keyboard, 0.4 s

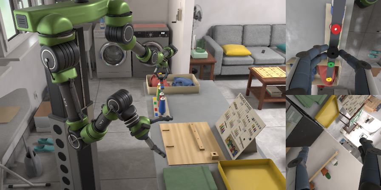R 86 639 910, 84 50 23, 18 -65 74, 126, tips 0 -75 146, 12 74 147, -12 74 147. L 141 862 2019, 0 100 0, -100 0 -3, 25, tips 0 22 145, 12 -20 146, -12 -21 147. Base. Camera 1932, 0 45 89, 100 0 0

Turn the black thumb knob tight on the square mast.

L> r1 e44 x16 thumb 0 -2 -1 index 0 2 -1 middle 0 2 0
